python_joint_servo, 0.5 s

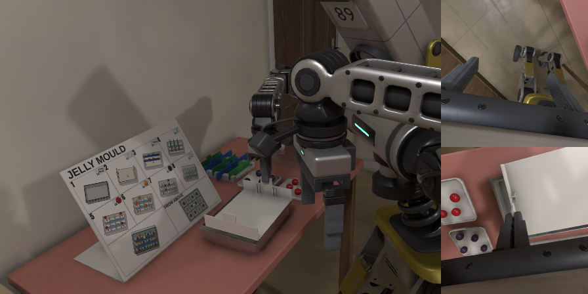R joints 88 70 -87 141 -90 91 -73, 285 -227 126, 0 0 -100, 59 81 0, 2. L joints -5 119 35 124 -50 95 -134, 289 281 315, 0 0 -100, 0 -100 0, 110. Torso joints 403. Base. Camera 441 780 647, -3 -92 -38, -99 7 -8
right.servo_j([1.540, 1.214, -1.525, 2.456, -1.563, 1.586, -1.269])
right.gripper.move(0.002)
left.servo_j([-0.081, 2.083, 0.608, 2.156, -0.866, 1.659, -2.342])
left.gripper.move(0.110)
torso.move(0.403)
base.move(0.000, 0.000, 0.000)

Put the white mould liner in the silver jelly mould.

right.servo_j([1.521, 1.303, -1.533, 2.464, -1.621, 1.589, -1.351])
right.gripper.move(0.000)
